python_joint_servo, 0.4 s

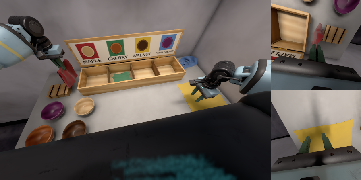R joints 107 86 -107 122 -100 75 -52, 345 -427 75, -1 0 -100, 100 0 -1, 39. L joints 105 32 -78 53 81 -96 19, 637 326 189, -1 0 -100, 1 100 0, 4. Torso joints 464. Base. Head -12 55. Camera 146 -14 551, 56 -11 -82, -20 -98 0
right.servo_j([1.866, 1.495, -1.864, 2.122, -1.748, 1.302, -0.916])
right.gripper.move(0.039)
left.servo_j([1.834, 0.555, -1.353, 0.917, 1.415, -1.684, 0.335])
left.gripper.move(0.004)
torso.move(0.464)
base.move(0.000, 0.000, 0.000)
head.move(-0.201, 0.967)

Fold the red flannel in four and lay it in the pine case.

left.servo_j([1.828, 0.551, -1.353, 0.911, 1.412, -1.677, 0.332])
left.gripper.move(0.006)
